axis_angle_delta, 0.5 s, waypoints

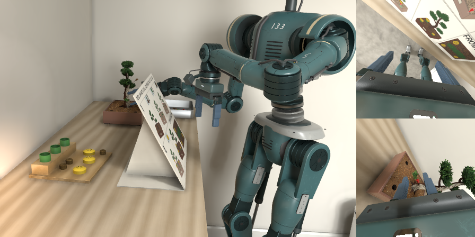R 468 -443 979, 71 -61 -36, 19 -33 93, 38. L 360 59 1019, 0 0 -100, 0 -100 0, 110. Base. Camera 895 1039 1317, -39 -88 -26, -92 39 5

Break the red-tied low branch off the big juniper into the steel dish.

right position: 2.8 -2.2 -1.3
left position: 0.0 0.0 0.0
